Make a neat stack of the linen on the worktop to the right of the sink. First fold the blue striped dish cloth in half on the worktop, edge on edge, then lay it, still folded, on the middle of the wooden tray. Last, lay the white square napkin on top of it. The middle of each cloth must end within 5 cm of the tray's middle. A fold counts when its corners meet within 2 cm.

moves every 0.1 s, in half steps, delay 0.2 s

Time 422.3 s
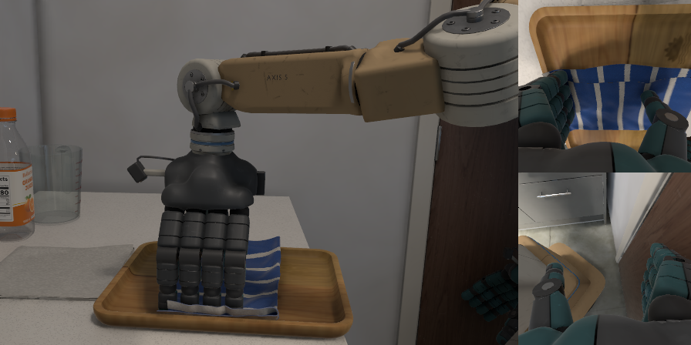C511 R651652565434575504509503600156t500404681i543593684m514593684r486593684l457593684e722537520 L483572431500600499505501600139t500586680i543421684m514421684r486421684l457421684e553495390

Lm500497499r500497499l500495499
L503500494t500493502i500502500m500501500r500501500l500501500
Lt500485504i500505501m500505501r500505501l500505501
Lt500478505i500508502m500508502r500508502l500508502
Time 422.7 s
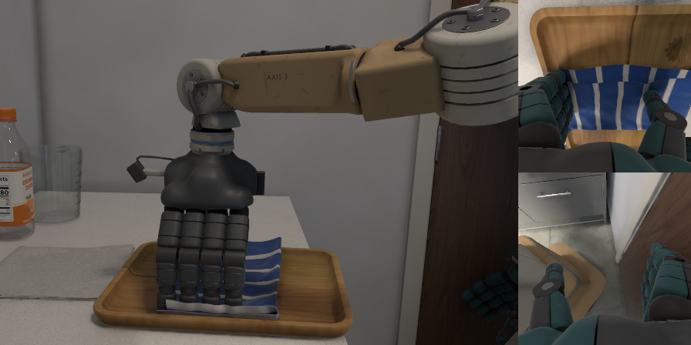C511 R651652565434575504509503600156t500404681i543593684m514593684r486593684l457593684e722537520 L483572431500600499505501600146t500589680i543418684m514418684r486418684l457418684e553495390

hold
Lt500487502i500504500m500504500r500504500l500504500
Lt500494501
L503502496t500499499i500499499m500499499r500499499l500499499
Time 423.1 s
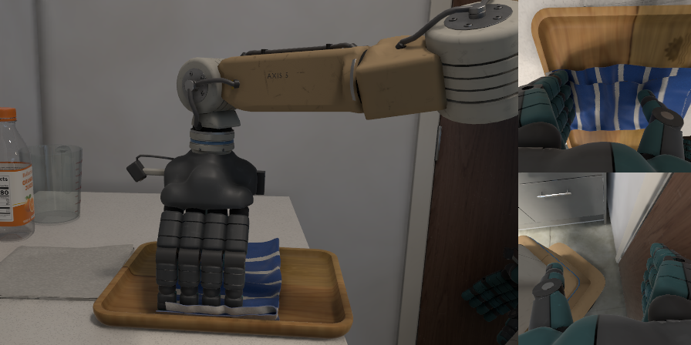C511 R651652565434575504509503600156t500404681i543593684m514593684r486593684l457593684e722537520 L483572430500600500505500600125t500576683i543424685m514424685r486424685l457424685e553494389

L503492496t500502499i500499499m500499499r500499499l500499499
L504478498t500503498
L502460502t500504498
L503450508498500502500t500509498i500494499m500494499r500494499l500494499
